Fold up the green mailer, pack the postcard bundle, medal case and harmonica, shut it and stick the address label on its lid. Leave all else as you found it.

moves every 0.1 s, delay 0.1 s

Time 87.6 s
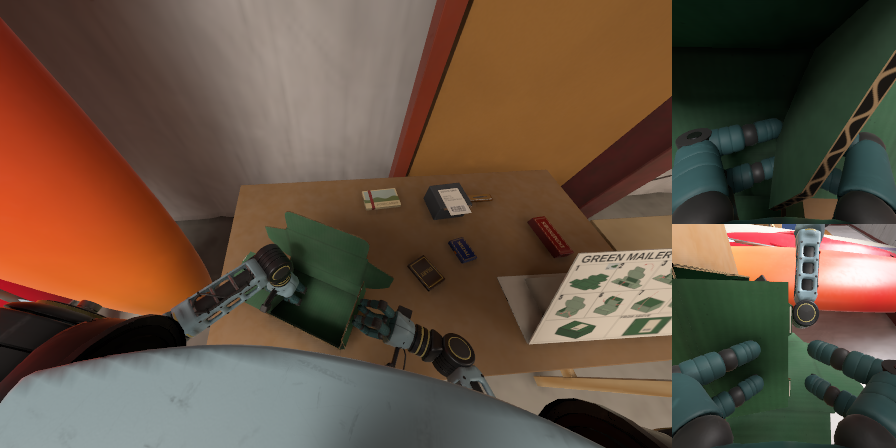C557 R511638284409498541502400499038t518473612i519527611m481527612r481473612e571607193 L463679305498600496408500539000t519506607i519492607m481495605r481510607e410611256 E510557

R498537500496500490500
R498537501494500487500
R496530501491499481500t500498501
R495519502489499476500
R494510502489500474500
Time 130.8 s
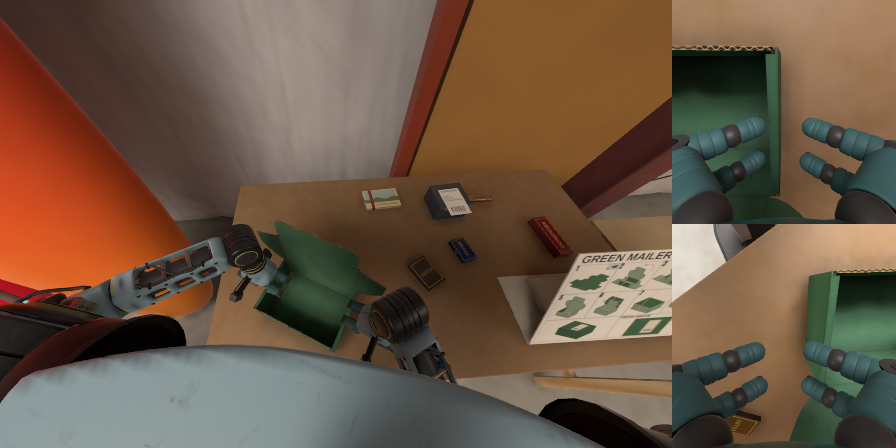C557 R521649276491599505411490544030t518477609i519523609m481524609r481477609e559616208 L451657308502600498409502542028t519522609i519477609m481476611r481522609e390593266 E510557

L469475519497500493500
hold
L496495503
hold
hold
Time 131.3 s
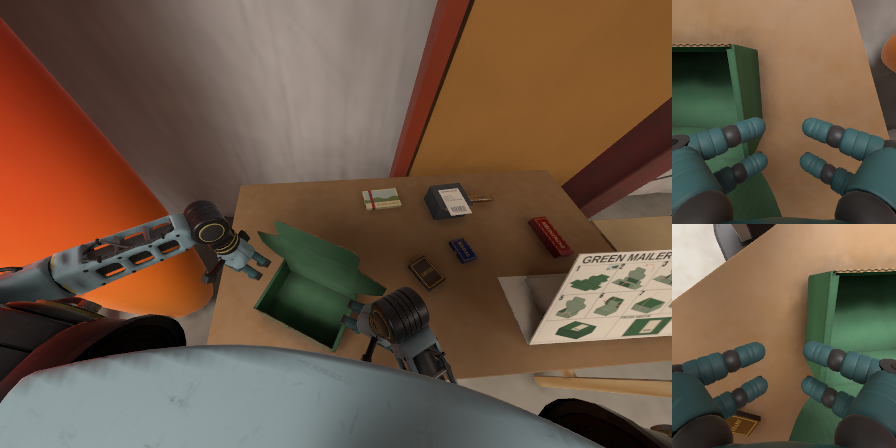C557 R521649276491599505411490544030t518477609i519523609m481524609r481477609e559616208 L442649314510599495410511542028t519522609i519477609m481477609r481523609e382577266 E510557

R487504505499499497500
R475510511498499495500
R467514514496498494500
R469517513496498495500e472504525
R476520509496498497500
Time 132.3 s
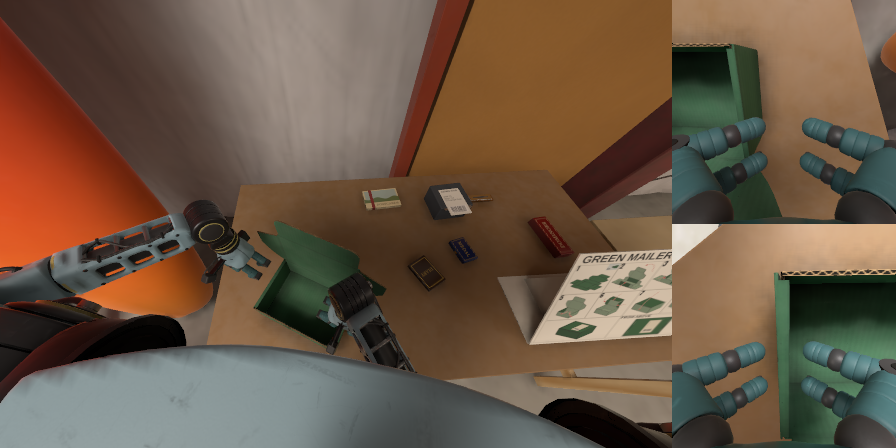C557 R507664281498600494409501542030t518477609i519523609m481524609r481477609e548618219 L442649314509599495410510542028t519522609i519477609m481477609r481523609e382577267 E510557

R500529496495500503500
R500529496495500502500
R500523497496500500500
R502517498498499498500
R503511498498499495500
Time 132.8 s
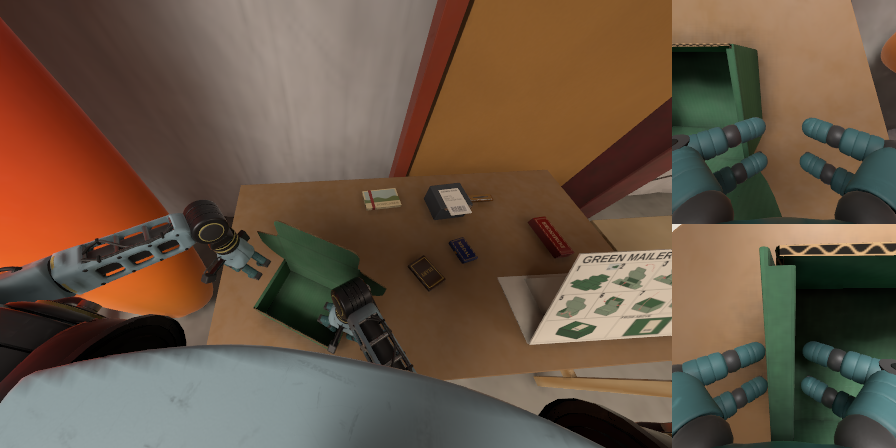C557 R507676280496599487409502542030t518477609i519523609m481524609r481477609e548618221 L442649314509599495410510542028t519522609i519477609m481477609r481523609e382577266 E510557

R504510497497499493500
R504511497496499493500
R504512497496499494500
R503512497496499495500
R503513496
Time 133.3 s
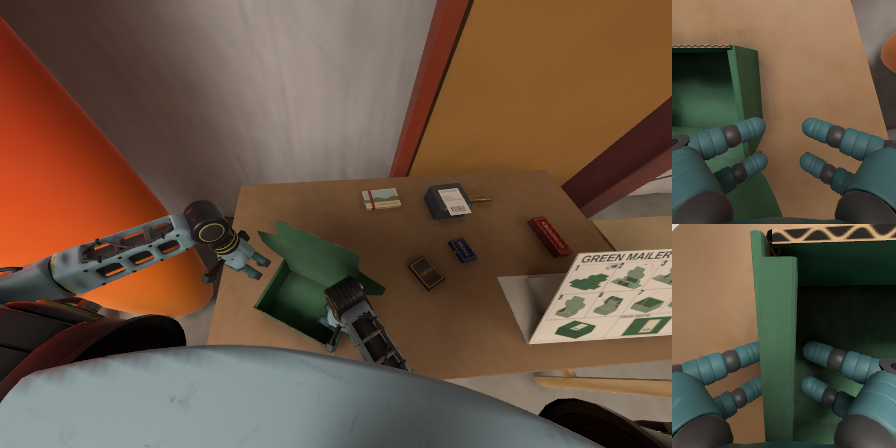C557 R508677280504599487409510541030t518477609i519523609m481524609r481477609e547618224 L442649314509599495410510542028t519522609i519477609m481477609r481523609e382577267 E510557

R502513497495499498500
hold
hold
hold
R502513497
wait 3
R501513497
hold
R501513498
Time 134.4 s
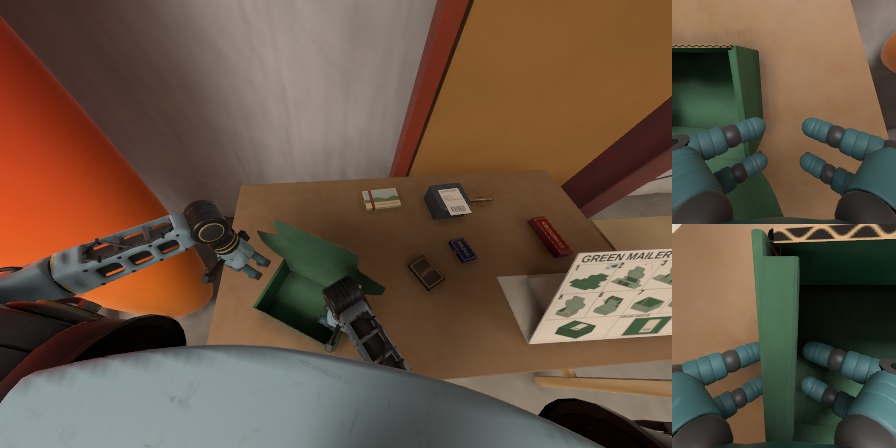C557 R508677280506599486409511541030t518477609i519523609m481524609r481477609e547618225 L442649314509599495410510542028t519522609i519477609m481477609r481523609e382577267 E510557

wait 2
R501510498496500499500
R501505498496500500500
R500501498497500503500
R499493499500500505500
R500474502505500504500
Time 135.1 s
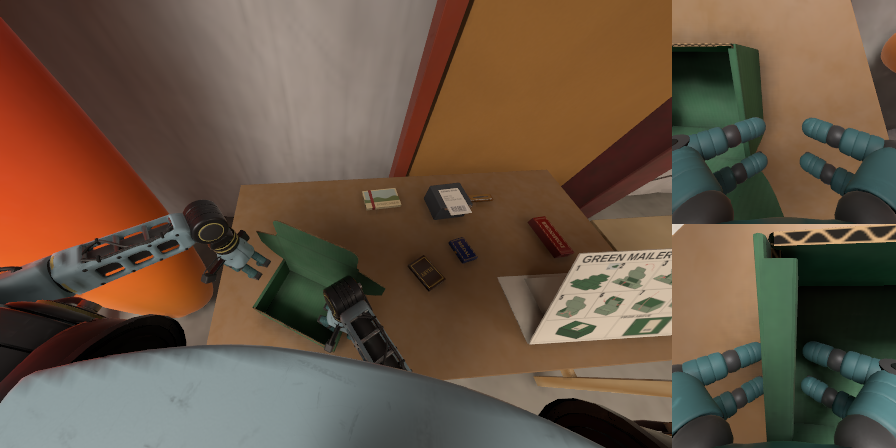C557 R507676280504599486409509541030t518477609i519523609m481524609r481477609e547618224 L442649314509599495410511542028t519522609i519477609m481477609r481523609e382577267 E510557

R502453504510500503500
R511444501512501503500
R522446496511501504500e515497478
R536454488508500506500
R545463484506500508500
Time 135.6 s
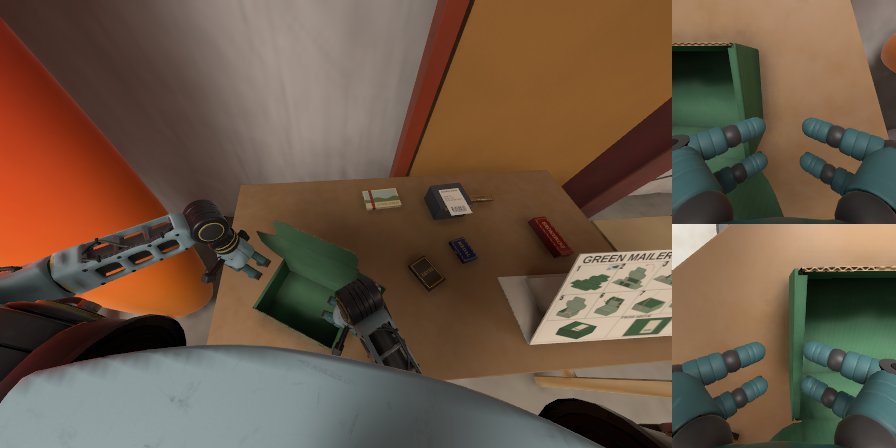C557 R511657280497600500409497542030t518477609i519523609m481524609r481477609e551618217 L442649314509599495410511542028t519522609i519477609m481477609r481523609e382577266 E510557

R536476486
R520488492502500503500
hold
hold
hold
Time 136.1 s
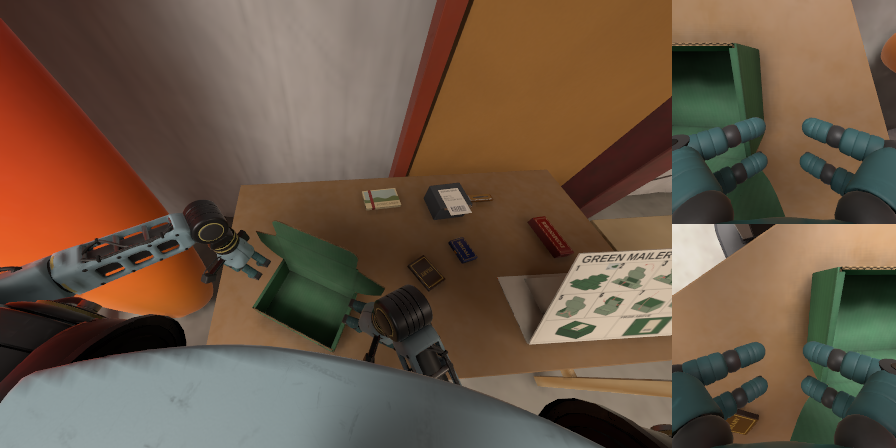C557 R522649277490599505410489542030t518477609i519523609m481524609r481477609e559616208 L442649314509599495410511542028t519522609i519477609m481477609r481523609e382577267 E510557

Lt500501500
Lt500505507i500495507m500495507r500505507
Lt500518517i500482518m500482518r500519518
Lt500532521i500466522m500467522r500534522
Lt500535515i500466516m500466516r500534516
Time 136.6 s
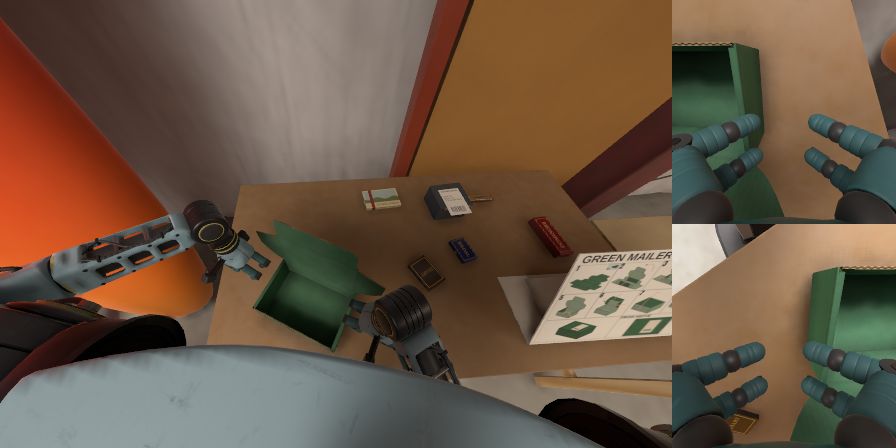C557 R522649277490599505410489542030t518477609i519523609m481524609r481477609e559616208 L442649314509599495410511542050t519534622i519468620m481467621r481533620e382577267 E510557

Li500472506m500472506r500528506
hold
Lt500505499
hold
Rt500499501m500500501
Rt500494507i500505507m500505507r500495507
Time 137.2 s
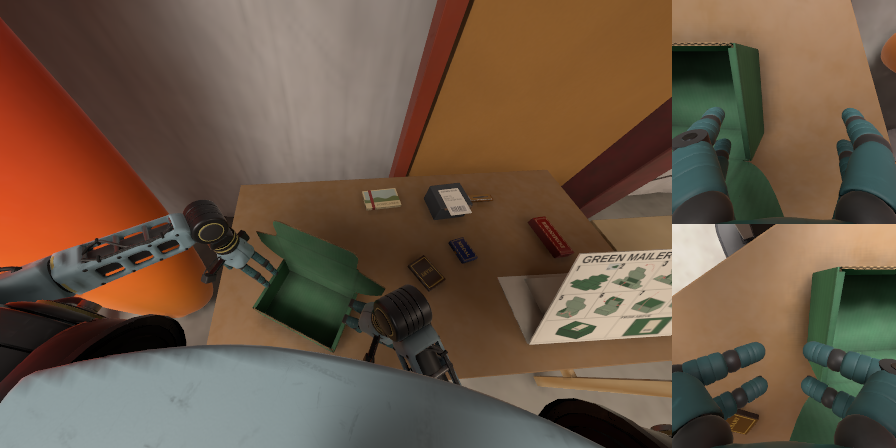C557 R522649277491599505410489542030t518477609i519523609m481524609r481477609e559616208 L442649314509599495410511542111t518566631i519434631m481434631r481566631e382577267 E510557

Rt500482518i500518518m500518518r500482518
Rt500469521i500533521m500533521r500467521
Rt500466515i500533516m500533516r500466516
Ri500528506m500527506r500472506
hold
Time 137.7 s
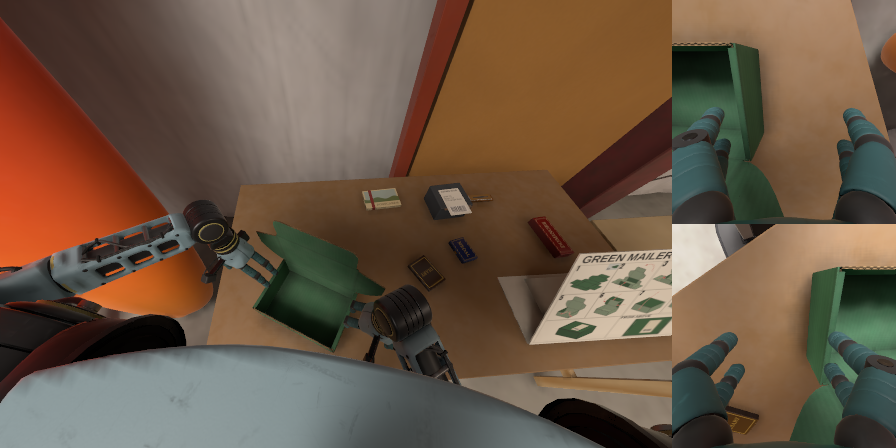C557 R522649277491599505410489542097t518442632i519555631m481556631r481444631e559616208 L442649314509599495410511542111t518566631i519434631m481434631r481567631e382577267 E510557

Rt500495499
Ri500502500r500498500
hold
Re519504512
Re538506525
Re551505536
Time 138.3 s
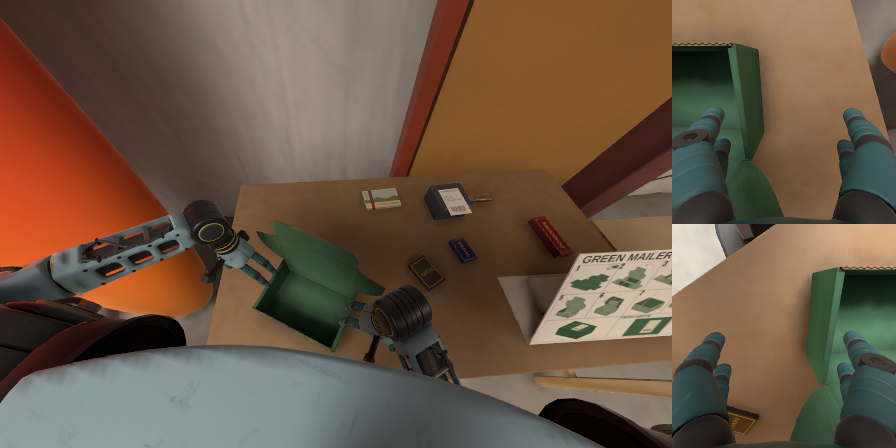C557 R522649277491599505410489542112t518434631i519566631m481566631r481434631e561616209 L442649314509599495410511542111t518566631i519434631m481434631r481567631e382577267 E510557

Re553500541
Re551496545
Re548491547
Re544487548
Re540483548
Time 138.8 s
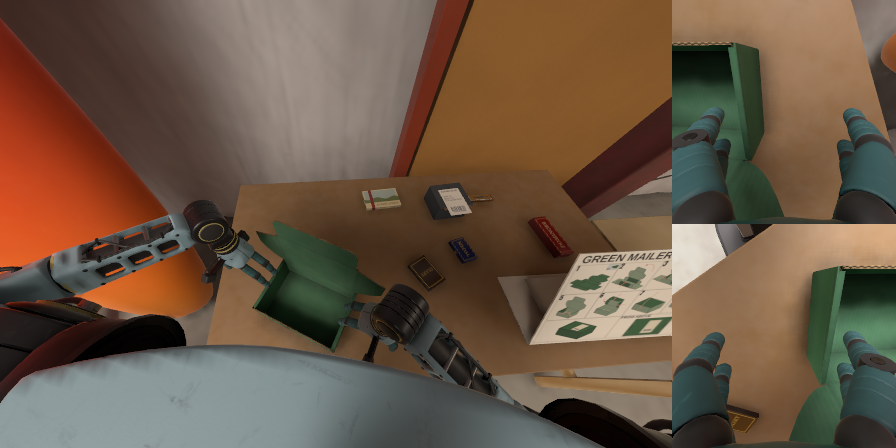C557 R521649277491599506410490542112t518434631i519566631m481566631r481434631e582616226 L442649314509599495410511542111t518566631i519434631m481434631r481567631e382577266 E510557

Re536479549
Re532475549
Re528472548
Re523469548
R503500498498500501500e520467546 L499499499
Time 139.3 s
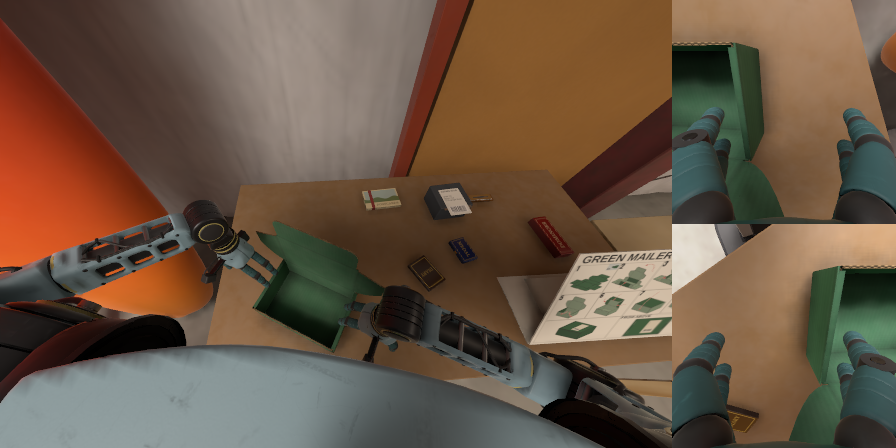C557 R521649277491599506410489542112t518434631i519566631m481566631r481434631e597608247 L442649314509599495410510542111t518566631i519434631m481434631r481567631e382577266 E510557

R517493488489499501500e526465528 L488494501501500502500
R537485476478497501500e535464505 L472487504502500504500
R554478473473498499500e541462487 L460482506503500507500
R563477479475500496500e540461481 L458480506504500508500
R564480500484506492500 L469484505
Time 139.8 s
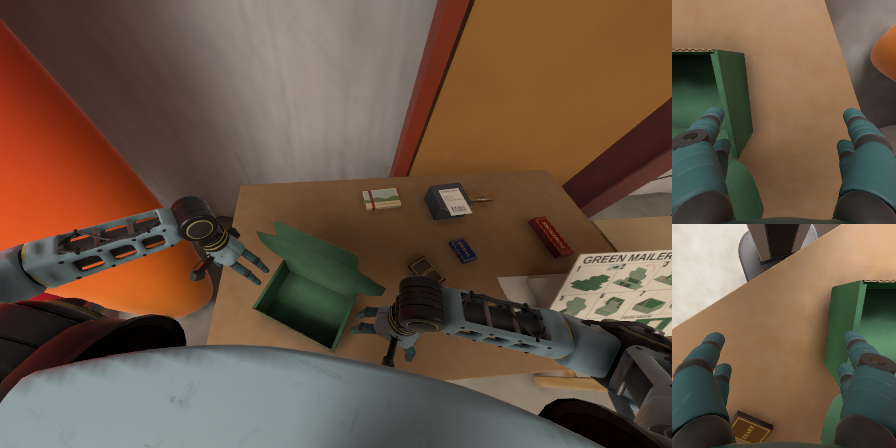C557 R531645270491599487409497542112t518434631i519566631m481566631r481434631e610593255 L434646315506600497409506542111t518566631i519434631m481434631r481567631e378565267 E510557

R560486523495512487500
R549492544506518485500 L494496501500500501500
R536497558514523486500
R523502567517527489500
R514504572518531493500 L500499499
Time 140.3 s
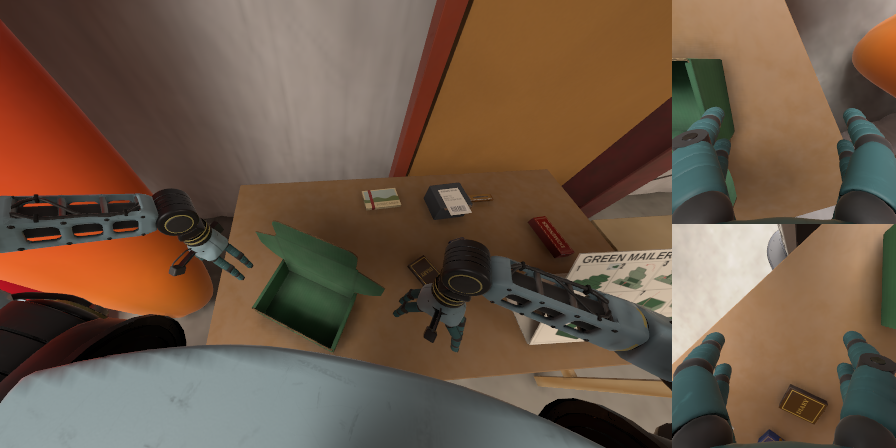C557 R555640281503598482420513558112t518434631i519566631m481566631r481434631e619581252 L426642316501600500409501542111t518566631i519434631m481434631r481567631e379544274 E510557

R507506574515535498500
R502506573511538503500
R499504555507530505500
R498502530504517503500
R499500510
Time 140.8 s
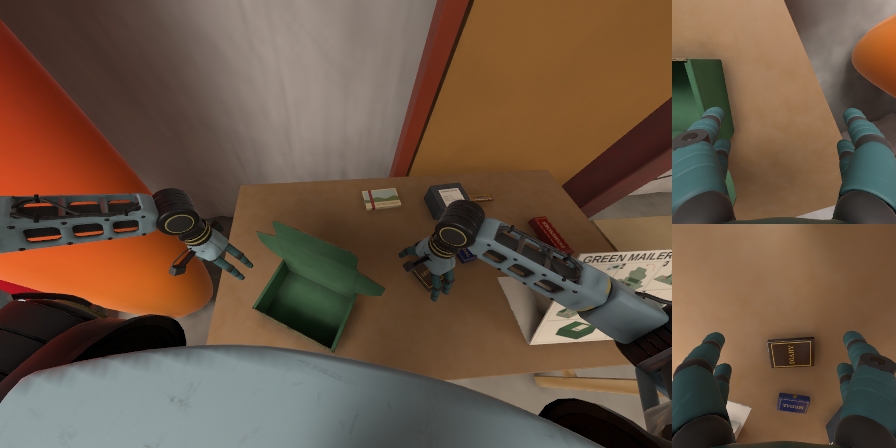C557 R558642311501600498458502591112t518434631i519566631m481566631r481434631e613585260 L426642316500600500409501542111t518566631i519434631m481434631r481567631e379544273 E510557

hold
hold
hold
hold
hold
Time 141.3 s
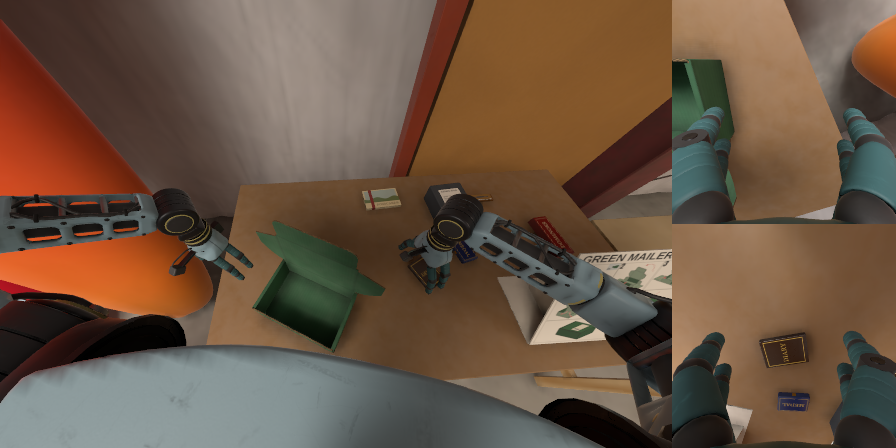C557 R558642314500600500463500593112t518434631i519566631m481566631r481434631e612585261 L426642316500600500409501542111t518566631i519434631m481434631r481567631e379544274 E510557

R500499499 L499499499
hold
hold
hold
B501500502
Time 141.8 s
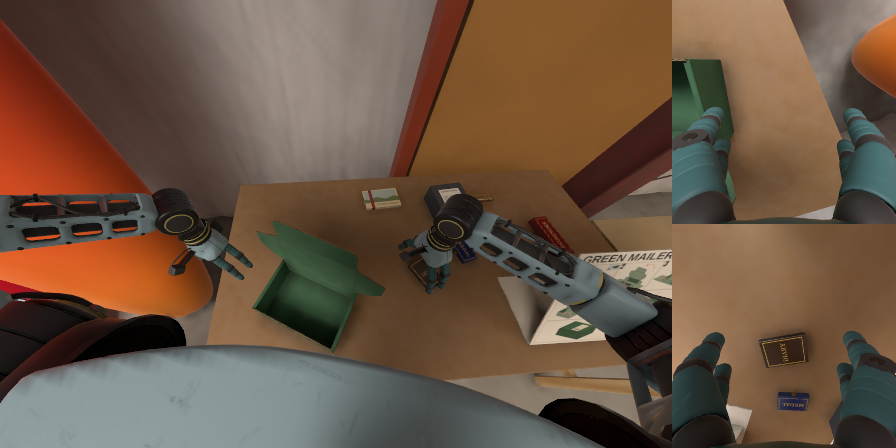C557 R558642314500600500463500593112t518434631i519566631m481566631r481434631e612585261 L426642317500600500409501542111t518566631i519434631m481434631r481567631e379544274 E510557

B503498511
B507494525
B511491540
B515489553
R501500500 B518487563
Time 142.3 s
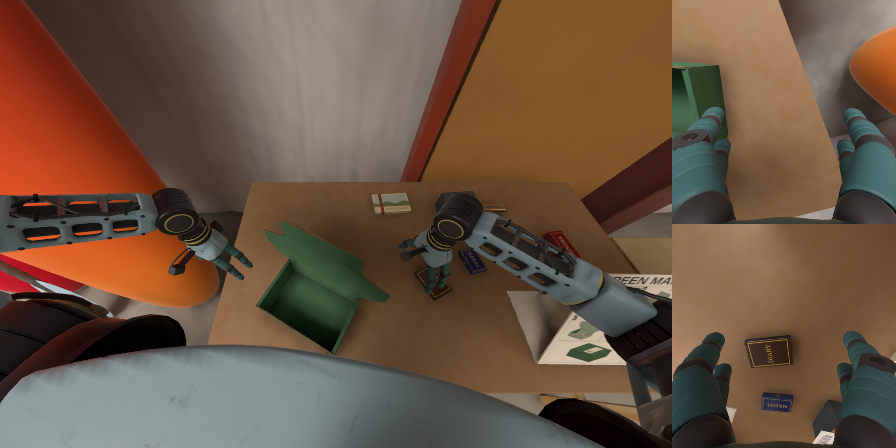C557 R558642314500600500463500593112t518434631i519566631m481566631r481434631e612585258 L426642317500600500409501542111t518566631i519434631m481434631r481567631e379544276 E510557

B520485569
B521485573
B521485574
B520486571
B518487564
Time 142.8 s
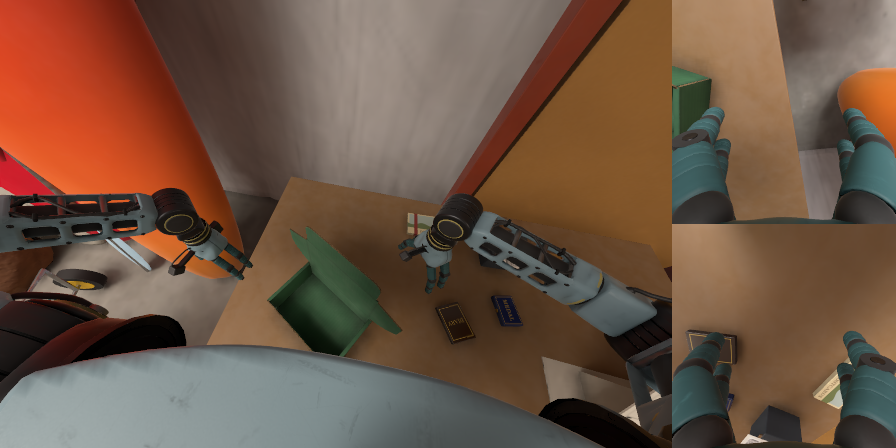C557 R557642314500600500463500593112t518434631i519566631m481566631r481434631e612585257 L426642317500600500409501542111t518566631i519434631m481434631r481567631e379544276 E510557

B516489555
B512491543
B508494529
B504497514
hold
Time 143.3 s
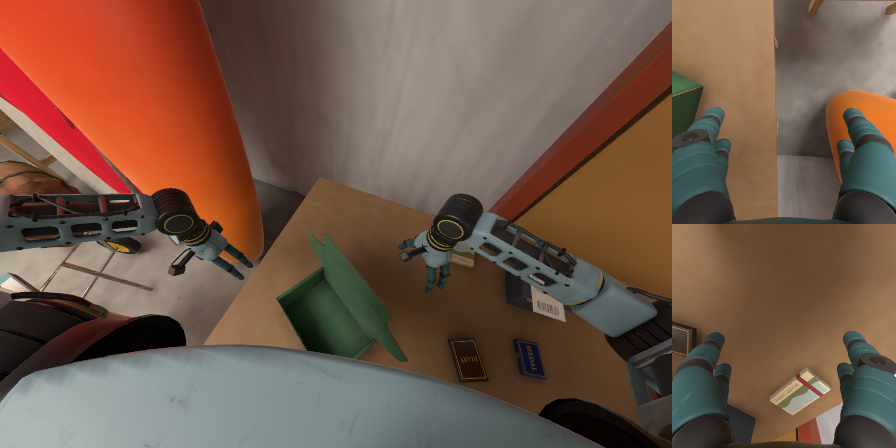C557 R557642314500600500463500593112t518434631i519566631m481566631r481434631e612585260 L426642316500600500409501542111t518566631i519434631m481434631r481567631e379543274 E510557

hold
hold
hold
R523503512501511503500t500502500i500498500m500498500r500502500
R545506523502522506500t500504501i500494502m500494502r500506502
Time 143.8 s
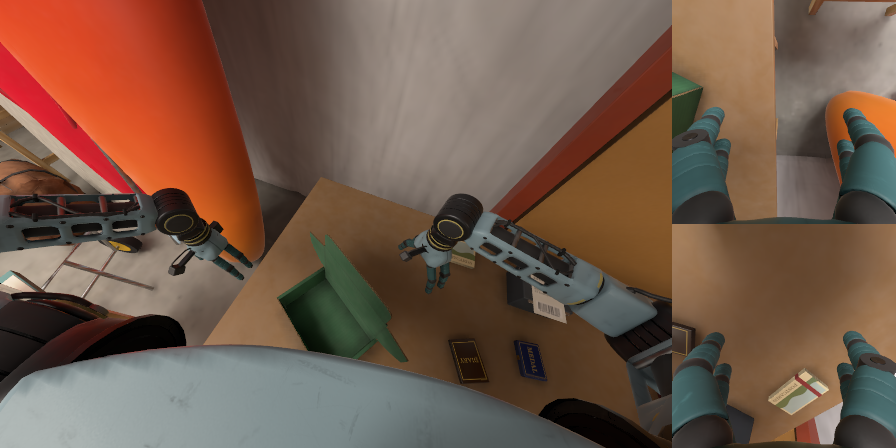C557 R558642314500600500463500593112t518434631i519566631m481566631r481434631e612585261 L426642317500600500409501542111t518566631i519434631m481434631r481567631e379544274 E510557

R562508531502530508500t500501500i500499500m500499500r500501500
R566509533502531509500
R566509534501532509500r500499499
R566509535501532509500
R566508535500532509500
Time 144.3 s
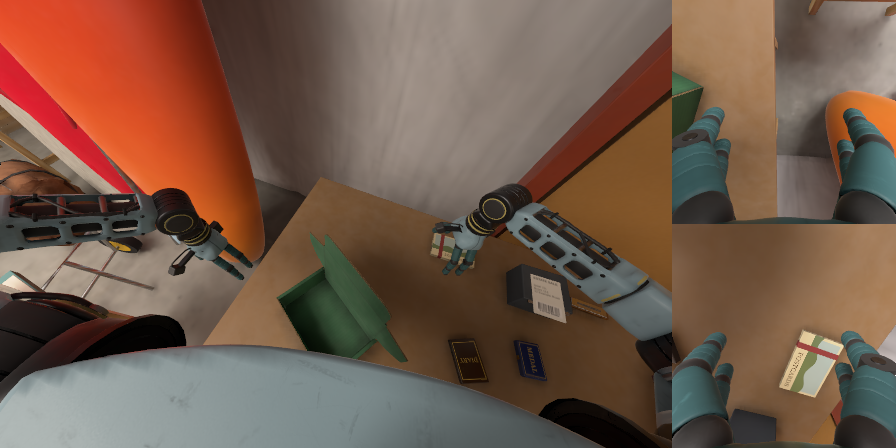C557 R583646328488599503506497600112t518436631i519564631m481564631r481436631e617582255 L426642317500600500409501542111t518566631i519434631m481434631r481567631e379544274 E510557

R562508532500530509500
R544505522500521506500
hold
R507500502
R501500499501501499500
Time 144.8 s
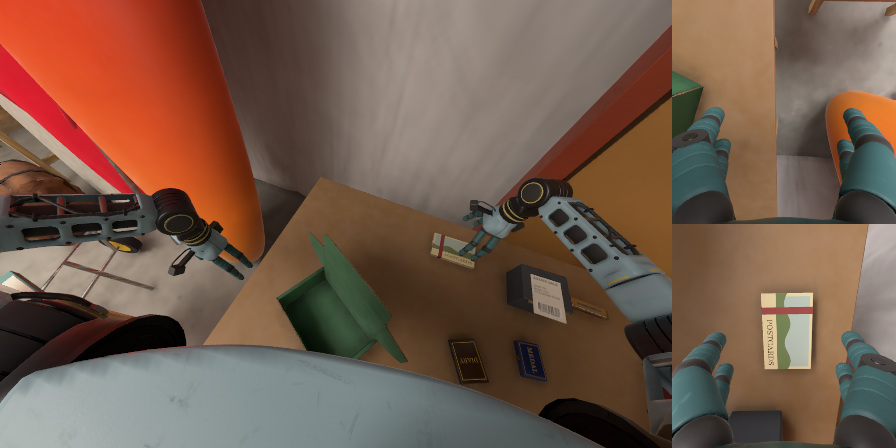C557 R602648339480598508538501593112t518436631i519564631m481565631r481436631e615583258 L426642316500600500409500542111t518566631i519434631m481434631r481567631e379544273 E510557

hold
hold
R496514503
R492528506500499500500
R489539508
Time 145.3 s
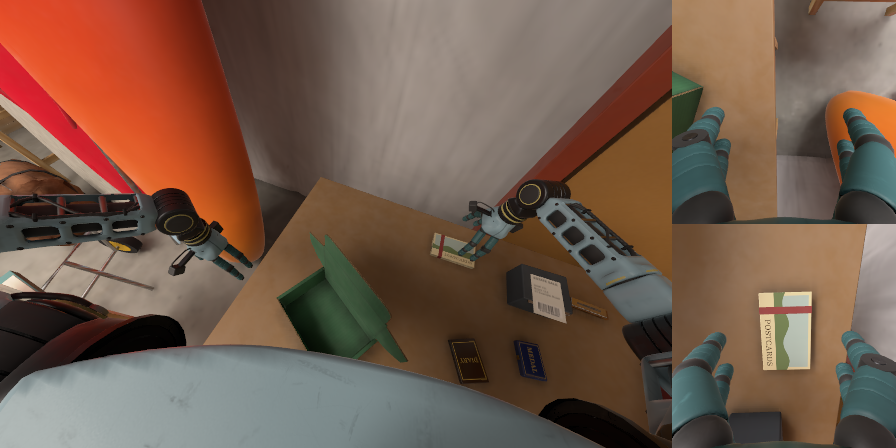C557 R602651340481598508538500592112t518436631i519564631m481565631r481436631e615583259 L426642317500600500409500542111t518566631i519434631m481434631r481567631e379544274 E510557

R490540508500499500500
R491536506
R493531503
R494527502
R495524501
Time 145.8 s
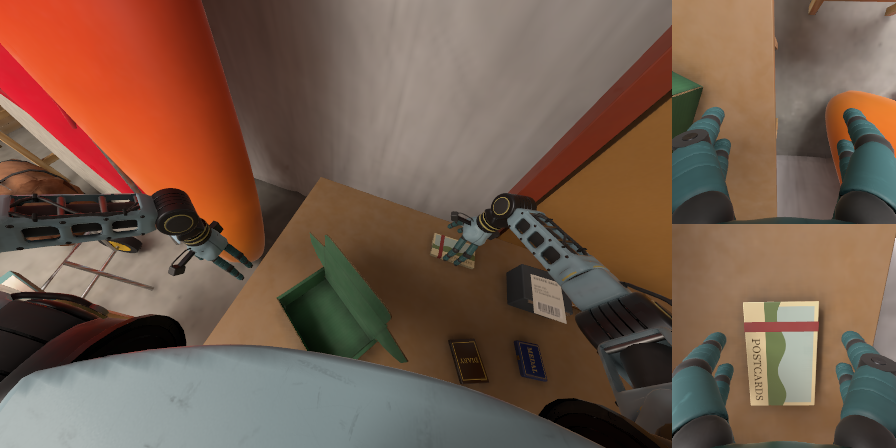C557 R598667342480598507537501593112t518436631i519564631m481565631r481436631e607589265 L426642316500600500409500542111t518566631i519434631m481434631r481567631e379544273 E510557

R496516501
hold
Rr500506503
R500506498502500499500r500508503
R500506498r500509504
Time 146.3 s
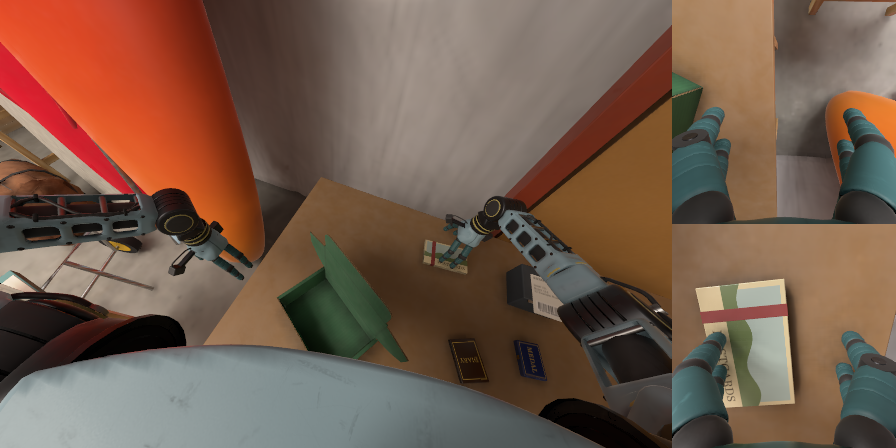C557 R597671343480598505537502593112t518436631i519564631m481565631r481430628e603591268 L426642317500600500409501542111t518566631i519434631m481434631r481567631e379544274 E510557

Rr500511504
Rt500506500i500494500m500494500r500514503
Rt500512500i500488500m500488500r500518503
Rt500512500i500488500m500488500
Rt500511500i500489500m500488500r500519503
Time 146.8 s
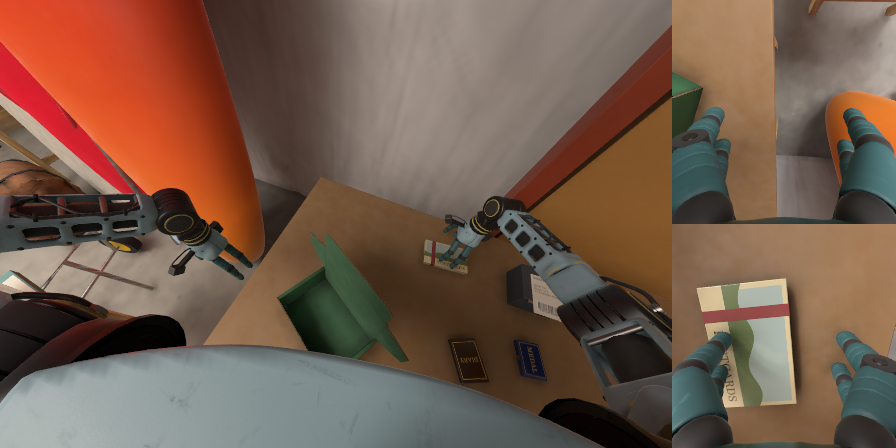C557 R597671343481598505537503593096t518444631i519557632m481557631r481432628e603591269 L426642317500600500409501542111t518566631i519434631m481434631r481567631e379544274 E510557

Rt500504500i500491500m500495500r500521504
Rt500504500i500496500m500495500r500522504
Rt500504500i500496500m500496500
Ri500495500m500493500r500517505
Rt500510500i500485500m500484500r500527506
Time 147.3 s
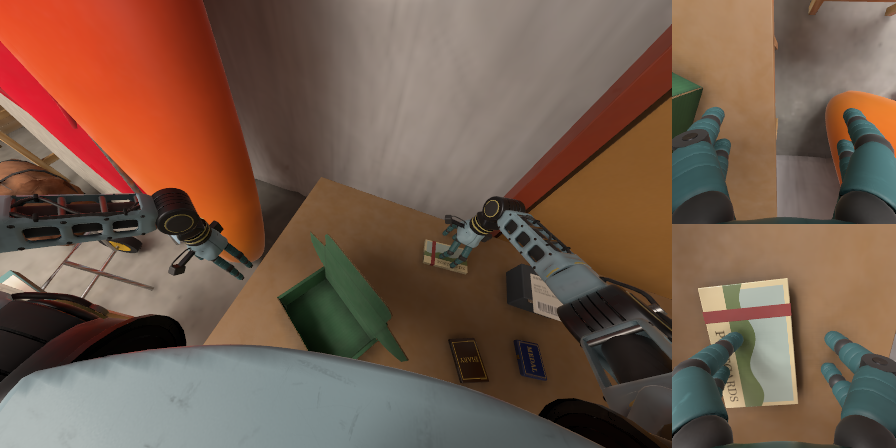C557 R597671343481598505537503593078t518453631i519547631m481548631r481434627e603591269 L426642317500600500409501542111t518566631i519434631m481434631r481567631e379544274 E510557

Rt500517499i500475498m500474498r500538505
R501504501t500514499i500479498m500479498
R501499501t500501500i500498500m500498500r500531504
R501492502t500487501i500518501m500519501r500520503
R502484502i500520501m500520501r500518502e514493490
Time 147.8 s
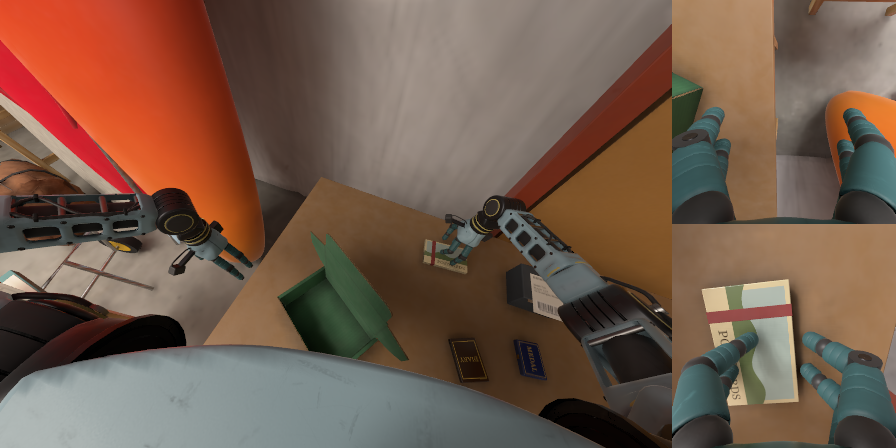C557 R597670343481598505537503593046t518466631i519528631m481528631r481446630e604591269 L426642317501600500409501542111t518566631i519434631m481434631r481567631e379544274 E510557

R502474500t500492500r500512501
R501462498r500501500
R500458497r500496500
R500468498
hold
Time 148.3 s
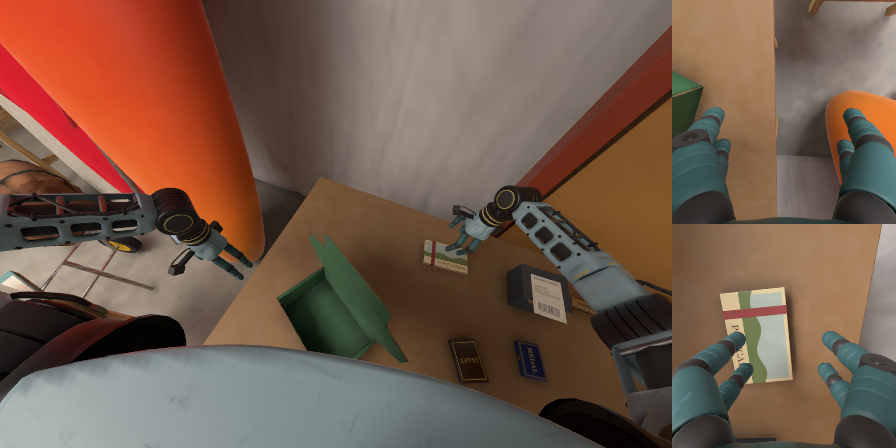C557 R597657343481598508537500593074t518455631i519545631m481545631r481457631e610587264 L426641317500600500409500542111t518566631i519434631m481434631r481567631e379543274 E510557

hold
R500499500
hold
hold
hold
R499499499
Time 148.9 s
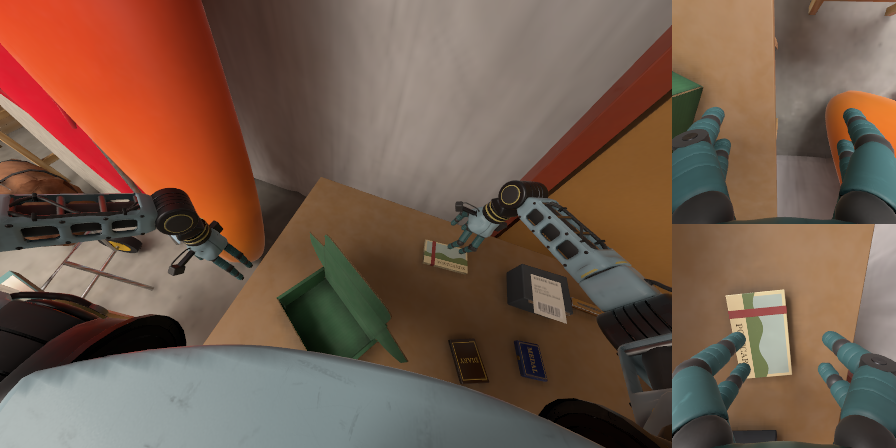C557 R597654343481598508537500593074t518455631i519545631m481545631r481455631e611585263 L426641316500600500409501542111t518566631i519434631m481434631r481567631e379543274 E510557

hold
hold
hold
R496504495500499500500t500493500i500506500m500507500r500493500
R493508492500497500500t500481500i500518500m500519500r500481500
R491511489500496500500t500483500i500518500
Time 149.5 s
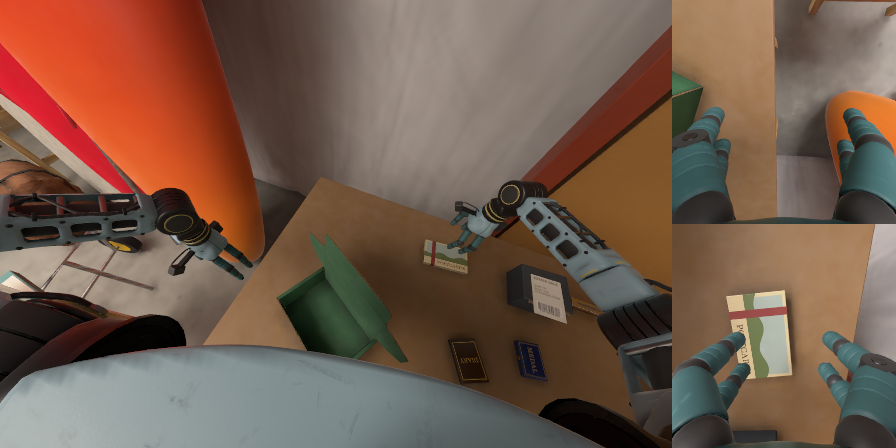C557 R597655343481598508537500593077t518454631i519546631m481546631r481454632e611585263 L426641316500600500409501542111t518566631i519434631m481434631r481567631e379543274 E510557

R491511489500496500500t500489499r500487499
R490512489500496501500
R490512489500496501500
R490512489500496500500
R490512489500496500500
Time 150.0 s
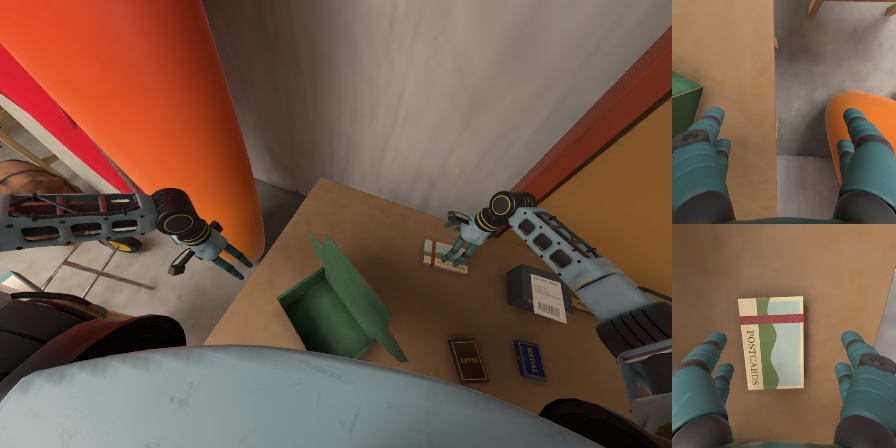C557 R592660338480598506531500595112t518436631i519564631m481564631r481436631e611587261 L426641316500600500409501542111t518566631i519434631m481434631r481567631e379543274 E510557

R492516493
R493521496
R494524499
R495523500
R497516500
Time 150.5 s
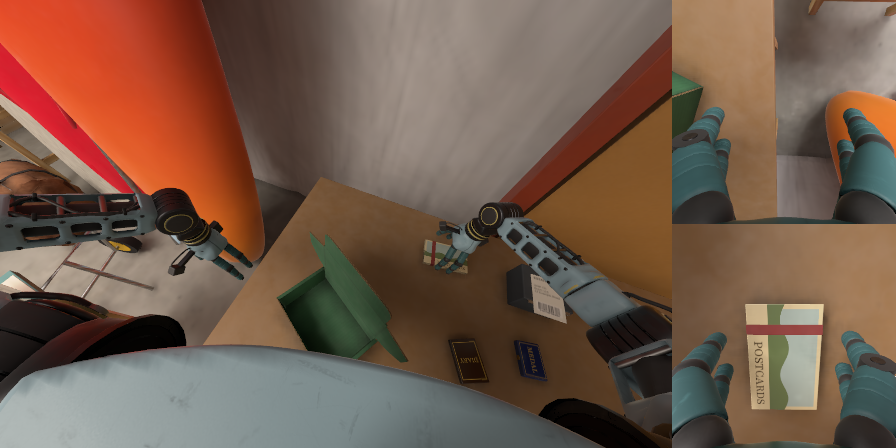C557 R589668336480598505528500596112t518436631i519564631m481564631r481436631e609590260 L426641316500600500409500542111t518566631i519434631m481434631r481567631e379543274 E510557

hold
R500502499
hold
hold
Rt500512500i500489500m500488500r500512500
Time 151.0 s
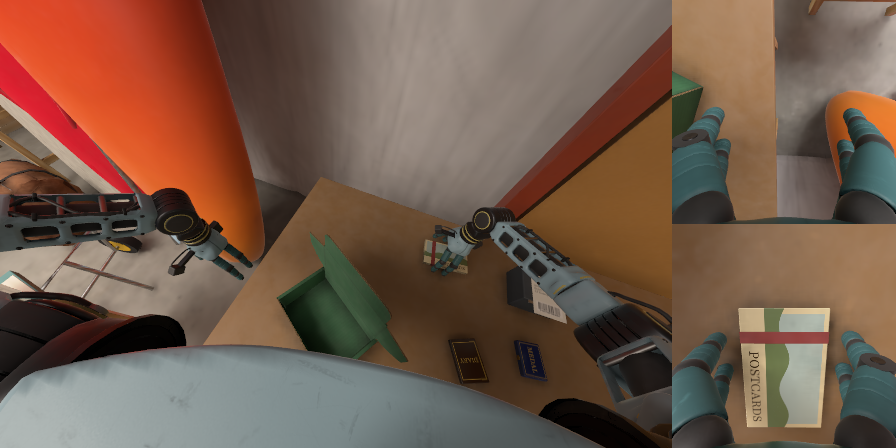C557 R588672336480598506528500596112t518436631i519564631m481564631r481436631e607592261 L426641316500600500409501542111t518566631i519434631m481434631r481567631e379543274 E510557

hold
Rt500512500i500489500m500489500r500511500
Ri500490500m500490500r500510500
Rt500505500i500491500m500496500r500504500
Rt500505500i500497500m500501500r500499500
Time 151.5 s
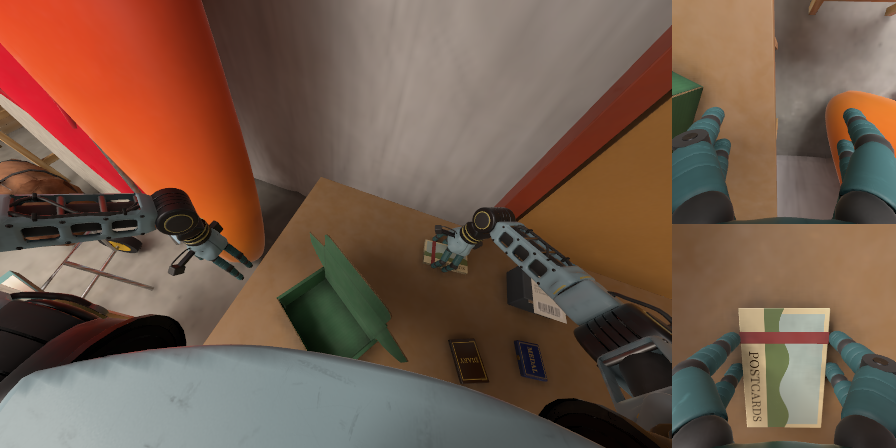C557 R588672336480598506528500596085t518450631i519551632m481551631r481449631e607592261 L426641316500600500409501542111t518566631i519434631m481434631r481567631e379543274 E510557

Rt500504500i500497500m500495500r500505500
Rt500510501i500486501m500483501r500517501
Rt500516500i500474500m500472499r500527499
Rt500517500i500472499m500471499r500528499
R500497499
R500491499
R500483499t500510500i500479499m500475499r500526499
R501475499t500503500i500496500m500482500r500519500
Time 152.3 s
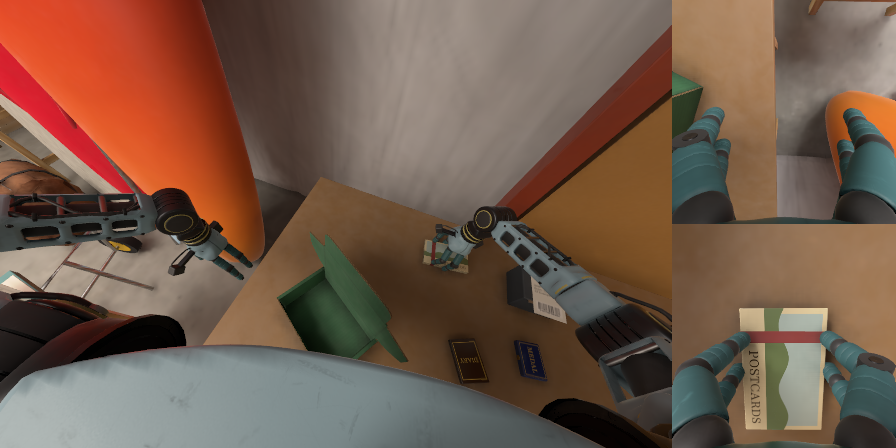C557 R588670336479598506528500596064t519460631i519540632m481549632r481450632e608592261 L426641316500600500409501542111t518566631i519434631m481434631r481567631e379543274 E510557

R500466499t500500501i500501500m500488500r500513500
R500458499t500497500i500505500m500492500r500509500e513484497
R500462499t500496500i500508500m500494500r500507500
R500476499t500495499i500506500m500496500r500505500
Rt500496500i500505500m500496501r500504501
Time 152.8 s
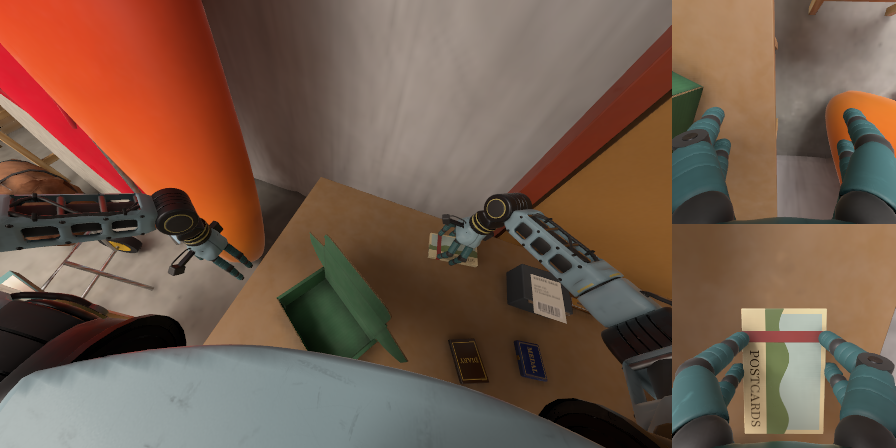C557 R588657336480598506528500596070t519458632i519543632m481550631r481450631e612587259 L426641316500600499409501542111t518566631i519434631m481434631r481567631e379544274 E510557

Rt500500501i500498500m500492501r500508501
Rt500505500i500491500m500485501r500514501
Rt500511500i500483500m500478500r500522500
R500499499t500513499i500479499m500472499r500528499 B497501500
Rt500506500i500489500m500478500r500522500 B488503500
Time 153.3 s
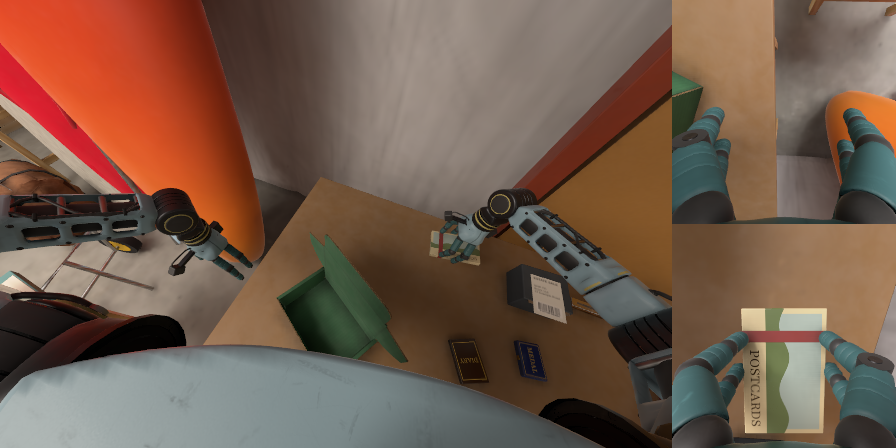C557 R588655336480598506528500596064t519460632i519540632m481549632r481450631e613586259 L426642316500600499409501542111t518566631i519434631m481434631r481567631e379544273 E510557

Rt500502500i500495500m500485500r500516500 B476507499
Rt500499500i500499500m500490500r500511500 B463510499
Rt500496500i500503500m500493500r500508501 B453513499
Rt500495500i500506500m500495500r500506501 B445516499
Ri500506499m500496500r500505500 B440517498
